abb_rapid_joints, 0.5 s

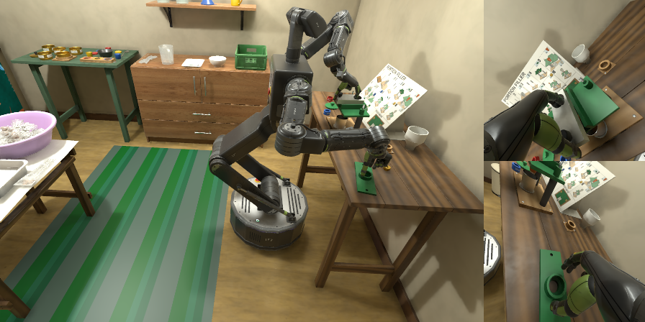R joints 101 106 -103 118 108 -59 -38, 327 -403 847, 0 1 -100, 71 70 0, 64, tips 15 7 125, 23 86 125, 7 87 125, -10 40 66, -21 39 60. L joints 133 8 -96 128 93 -91 113, 308 0 981, 5 19 -98, -100 1 -5, 79, tips 14 4 125, 24 -91 126, 6 -90 125, -10 -43 56, -22 -42 51. Torso joints 307. Base. Camera -157 -1244 1476, -2 80 -60, 100 5 3
T_ROB_R: MoveAbsJ [101.2,105.9,-102.9,118.1,108.4,-59.1,-38.3], vmax, fine, tool0;
T_ROB_R: g_MoveTo 64.1;
T_ROB_R: Set_thumb [14.7,7.3,124.7];
T_ROB_R: Set_index [23.5,86.1,125.4];
T_ROB_R: Set_middle [6.6,86.6,125.1];
T_ROB_R: Set_ring [-9.7,40.5,65.9];
T_ROB_R: Set_little [-21.5,38.9,59.7];
T_ROB_L: MoveAbsJ [132.8,7.7,-95.9,128.3,92.7,-91.2,113.5], vmax, fine, tool0;
T_ROB_L: g_MoveTo 79.2;
T_ROB_L: Set_thumb [14.5,3.7,125.1];
T_ROB_L: Set_index [23.6,-90.7,125.9];
T_ROB_L: Set_middle [5.9,-90.5,125.2];
T_ROB_L: Set_ring [-9.8,-42.7,55.8];
T_ROB_L: Set_little [-21.8,-41.9,50.6];
Set_torso [307.3];
Set_base [0.0,0.0,0.0];

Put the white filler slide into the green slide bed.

T_ROB_R: Set_thumb [14.7,7.4,124.5];
T_ROB_R: Set_index [24.1,86.0,125.5];
T_ROB_R: Set_middle [6.6,86.7,125.1];
T_ROB_R: Set_ring [-9.7,40.6,65.4];
T_ROB_R: Set_little [-21.1,39.0,59.2];
T_ROB_L: MoveAbsJ [130.8,11.4,-96.4,133.1,87.7,-87.7,119.5], vmax, fine, tool0;
T_ROB_L: g_MoveTo 63.7;
T_ROB_L: Set_thumb [15.1,-8.1,126.4];
T_ROB_L: Set_index [22.8,-84.3,126.7];
T_ROB_L: Set_middle [6.4,-81.9,124.8];
T_ROB_L: Set_ring [-9.9,-42.1,55.9];
T_ROB_L: Set_little [-21.5,-41.9,50.5];
Set_base [0.0,0.1,0.0];
